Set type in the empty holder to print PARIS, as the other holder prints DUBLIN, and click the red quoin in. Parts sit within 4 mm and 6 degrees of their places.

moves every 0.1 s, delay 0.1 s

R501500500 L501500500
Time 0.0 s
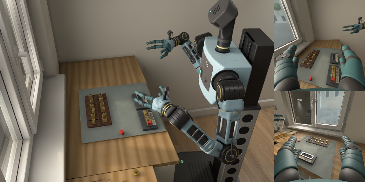C536 R528694624418507443443497582112t519434631i519566631m481566631r481434631e615736612 L514687503450507586586515549112t519566631i519434631m481434631r481566631e597735460

R501497500 L501497500
R501491500e500491500 L501491500e500491500
R501481500e500482500 L501481500e500482500
R501473500e499474501 L501473500e499474499
R501467500e498473504 L501467500e496472497
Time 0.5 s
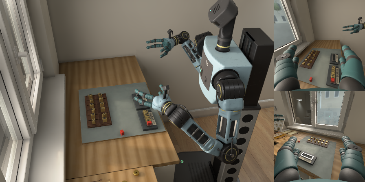C536 R528690624418507443443497582112t519434631i519566631m481566631r481434631e615732612 L514683503450507586586515549112t519566631i519434631m481434631r481566631e597731460

R501469500e499473503 L501469500e497473498
R500471500e499474502 L501471500e498473499
R500474500e500474500 L501474500e500474500
R501474500e500474499 L501474500e500474501
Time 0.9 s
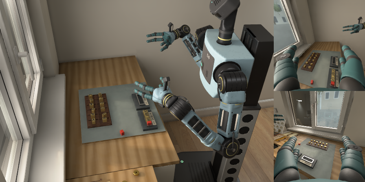C536 R528679624418507443443497582112t519434631i519566631m481566631r481434631e614722613 L514673503450507586586515549112t519566631i519434631m481434631r481566631e596721460

R501478500e502474495 L501478500e504475503
Re502480494 L501486500e505481504
hold
hold
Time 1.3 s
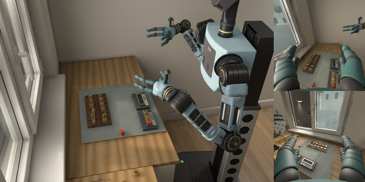C536 R528673624418507443443497582112t519434631i519566631m481566631r481434631e615715612 L514666503450507586586515549112t519566631i519434631m481434631r481566631e597714461

R501499500
hold
hold
hold
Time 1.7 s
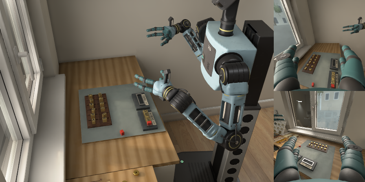C536 R528673624418507443443497582112t519434631i519566631m481566631r481434631e615715612 L514666503450507586586515549112t519566631i519434631m481434631r481566631e597714461

B500501504
B500503512
B501506522
B502508533
B502511542
